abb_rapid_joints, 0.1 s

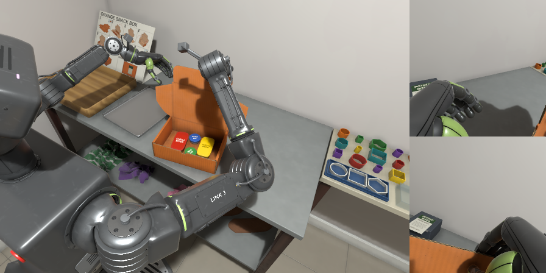R joints 80 28 -48 95 47 -80 57, 613 -79 1136, 29 35 -89, 95 -2 30, 2, tips 15 40 122, 18 57 124, 4 58 124, -11 60 123, -27 68 109. L joints 71 39 -48 76 92 -59 27, 624 130 1062, -8 -71 -70, -97 21 -11, 52, tips 15 -13 124, 21 -80 125, 4 -80 125, -13 -81 122, -27 -83 110. Torso joints 381. Base. Camera -41 -400 1564, 64 32 -70, 49 -87 6
T_ROB_R: MoveAbsJ [79.6,28.1,-48.0,95.2,46.8,-80.0,56.7], vmax, fine, tool0;
T_ROB_R: g_MoveTo 2.5;
T_ROB_R: Set_thumb [14.9,40.0,121.6];
T_ROB_R: Set_index [18.1,56.7,124.1];
T_ROB_R: Set_middle [3.9,58.2,123.9];
T_ROB_R: Set_ring [-11.4,59.9,122.5];
T_ROB_R: Set_little [-26.8,68.1,108.8];
T_ROB_L: MoveAbsJ [70.8,38.5,-47.6,76.2,92.4,-59.4,26.7], vmax, fine, tool0;
T_ROB_L: g_MoveTo 52.2;
T_ROB_L: Set_thumb [15.0,-13.1,124.3];
T_ROB_L: Set_index [21.2,-80.3,125.2];
T_ROB_L: Set_middle [4.0,-80.2,125.5];
T_ROB_L: Set_ring [-12.7,-80.7,121.8];
T_ROB_L: Set_little [-27.2,-82.6,109.7];
Set_torso [380.5];
Set_base [0.0,0.0,0.0];

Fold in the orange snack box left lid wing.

T_ROB_R: MoveAbsJ [81.0,28.4,-47.2,95.4,48.0,-81.6,56.5], vmax, fine, tool0;
T_ROB_R: g_MoveTo 21.8;
T_ROB_R: Set_thumb [14.9,26.0,123.6];
T_ROB_R: Set_index [19.1,66.7,125.1];
T_ROB_R: Set_middle [3.9,67.2,124.9];
T_ROB_R: Set_ring [-11.4,68.9,121.5];
T_ROB_R: Set_little [-26.8,75.1,108.8];
T_ROB_L: MoveAbsJ [70.8,38.6,-47.6,76.4,92.3,-59.4,26.8], vmax, fine, tool0;
T_ROB_L: g_MoveTo 52.0;
T_ROB_L: Set_thumb [14.6,-13.6,124.2];
T_ROB_L: Set_index [21.2,-79.8,125.6];
T_ROB_L: Set_middle [3.3,-80.6,125.0];
T_ROB_L: Set_ring [-12.8,-80.5,121.8];
T_ROB_L: Set_little [-27.1,-82.7,109.7];
Set_base [-0.1,-0.1,0.0];
